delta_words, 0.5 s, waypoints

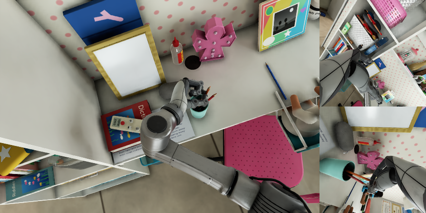R 47 677 270, 83 52 19, -21 -2 98, 0, tips 18 43 123, 19 58 124, 7 49 68, -11 46 60. L -229 213 -236, 60 18 78, 79 -27 -55, 104, tips 9 10 133, 25 -112 135, 7 -113 135, -11 -113 131. Camera 1618, -14 94 33, 99 14 0

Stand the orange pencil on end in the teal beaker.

R left 4 down 57 tipaway 0t500514494i502489494m500500500r500500500 L right 0 tipaway 0
